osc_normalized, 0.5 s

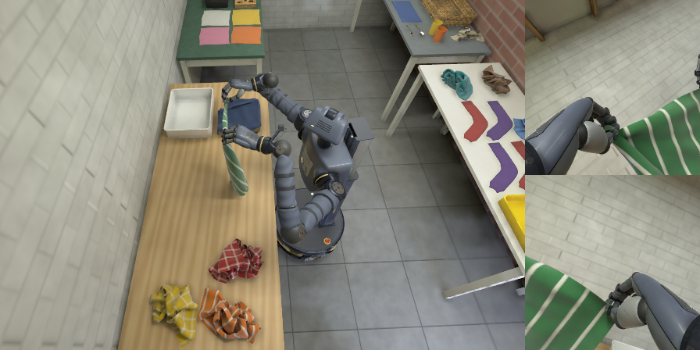R 473 -221 510, 70 17 -69, 71 -23 67, 0, tips 16 44 123, 21 56 126, 4 54 125, -13 49 121, -28 51 109. L 489 54 574, 68 -39 -62, -54 31 -78, 0, tips 14 -47 121, 22 -57 125, 4 -59 124, -13 -54 122, -28 -57 109. Base. Camera 481 768 1423, -9 -52 -85, -98 18 -1

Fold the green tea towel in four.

[-0.240, 0.036, 0.194, -0.291, -0.206, 0.131, 1.00, 0.000, 0.000, 0.000, -0.002, -0.008, -0.004, 0.000, 0.000, 0.000, 0.000, 0.000, 0.000, 0.000, 0.000, 0.000, -0.142, 0.101, -0.087, -0.022, -0.055, 0.124, 1.00, 0.000, 0.000, 0.000, 0.000, 0.000, 0.000, 0.000, 0.000, 0.000, 0.000, 0.000, 0.000, 0.000, 0.000, 0.000, 0.000, 0.000, 0.000]
